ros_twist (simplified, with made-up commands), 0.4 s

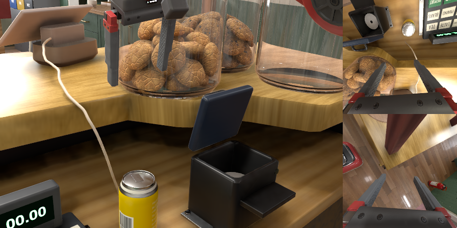R 515 -551 1229, 40 15 -91, 80 -53 26, 80. L 700 265 1129, 34 -19 -92, 11 98 -16, 80. Camera 250 595 1277, 69 -62 -37, -66 -75 4

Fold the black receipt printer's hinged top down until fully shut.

right_twist: {linear: {x: 0.000, y: -0.001, z: 0.000}, angular: {x: 0.00, y: 0.00, z: 0.00}}
right_gripper: {position: 0.080}
left_twist: {linear: {x: -0.044, y: -0.136, z: -0.027}, angular: {x: 0.10, y: -0.36, z: 0.15}}
left_gripper: {position: 0.080}
